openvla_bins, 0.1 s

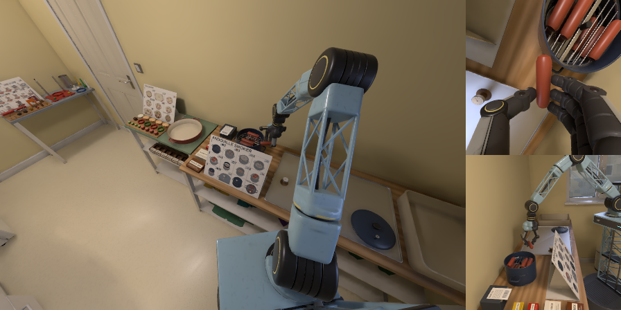R 269 -89 1090, 0 56 83, 5 -82 56, 23, tips 0 -25 175, 30 22 178, 0 22 178, -30 19 177. Base. Camera 933, 0 -67 -74

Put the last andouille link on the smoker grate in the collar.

115 117 138 129 138 138 14 128 128 128 128 128 128 128 128 128 128 128 128 128 128 128
